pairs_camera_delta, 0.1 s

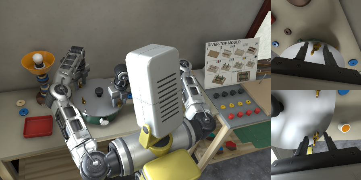R -81 67 1135, -11 69 71, 88 -27 40, 46. L -294 -28 1196, -10 70 71, 54 -56 63, 46. Base. Camera 1769, 11 -70 -71

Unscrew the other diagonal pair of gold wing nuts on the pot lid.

R: position x=+21 y=+4 z=-7 | L: position x=-22 y=-3 z=-6 | base forward=+0 left=+0 turn_left=+0.0
